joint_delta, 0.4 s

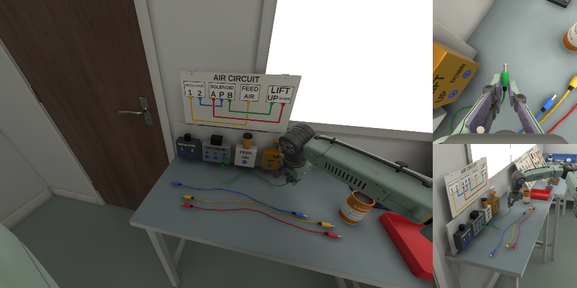R joints 56 106 -82 117 83 -86 103, 742 0 74, 40 -14 -91, -61 -78 -15, 12. Torso joints 568. Base. Camera 233 44 517, 72 41 -55, 50 -87 0

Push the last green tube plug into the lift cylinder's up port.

R439523501511515454282488 B500500500
